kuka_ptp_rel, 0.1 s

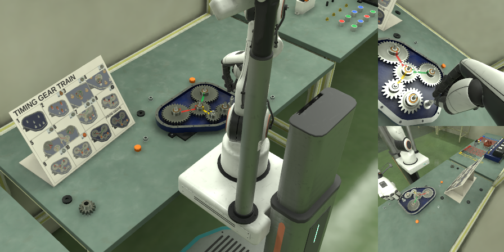R joints 63 9 133 56 39 -123, 371 -330 112, 0 0 -100, 100 -9 0, 0, tips 21 60 176, 34 73 179, 9 75 178, -14 59 85, -30 57 78. Torso joints 540. Base. Camera -569 937 1322, 51 -54 -67, -73 -68 0

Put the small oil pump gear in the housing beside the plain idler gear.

PTP_REL {A1 -0.06, A2 -0.50, A3 0.02, A4 -0.65, A5 0.19, A6 0.73}
